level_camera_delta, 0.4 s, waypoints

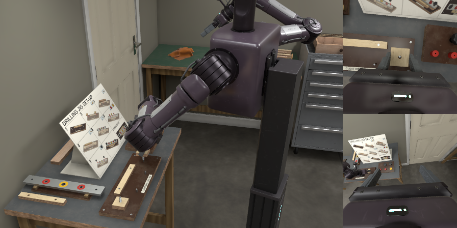R 161 452 1685, -74 66 13, 23 7 97, 110. L -133 886 1310, -42 90 10, 24 0 97, 49. Base. Camera 968, 0 47 88, 100 1 0

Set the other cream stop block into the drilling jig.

R500500500500500500500 L499507501500500500489 B500500500
